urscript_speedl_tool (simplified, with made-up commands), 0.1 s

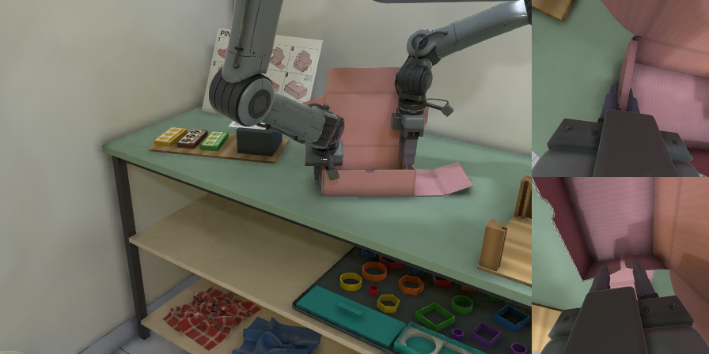R 357 605 1347, 0 100 0, 1 0 100, 42. L 138 660 1362, 1 85 53, 100 0 -2, 14. Base. Camera 686, -1 44 90, 100 2 0

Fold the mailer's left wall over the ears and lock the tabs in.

right: speedl(in_tool([0.000, 0.000, 0.000, 0.00, 0.00, 0.00]), a=5)
right: rq_move(137)
left: speedl(in_tool([0.000, 0.000, 0.000, 0.00, 0.00, 0.00]), a=5)
left: rq_move(228)
set_base([0.000, 0.000, 0.00])
